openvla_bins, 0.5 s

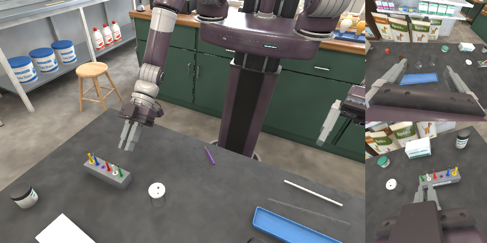R -160 70 611, -30 94 -15, -89 -22 39, 12. L 315 53 394, -54 81 -20, -77 -39 51, 94. Camera 542, 1 -76 -65

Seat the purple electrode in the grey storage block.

156 110 133 138 199 140 32 128 128 128 128 128 128 255
